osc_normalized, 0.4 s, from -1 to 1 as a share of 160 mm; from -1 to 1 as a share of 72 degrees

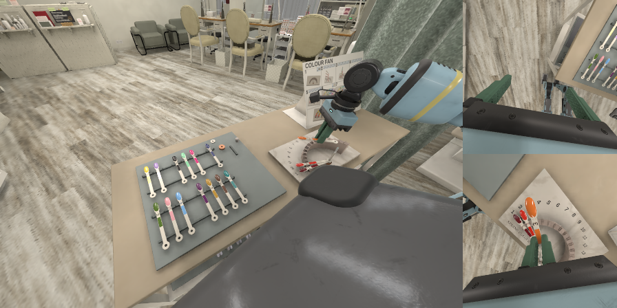R 335 -544 128, 6 9 -99, 78 -62 -1, 9. L 423 287 300, 0 0 -100, 0 -100 0, 110. Base. Head -37 47. Camera 198 -48 486, 54 -41 -73, -61 -79 0

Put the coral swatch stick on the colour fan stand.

[-0.106, 0.018, -0.052, 0.000, 0.000, 0.000, 1.00, 0.000, 0.000, 0.000, 0.000, 0.000, 0.000, -1.00, 0.000, 0.000, 0.000, 0.000, 0.000]
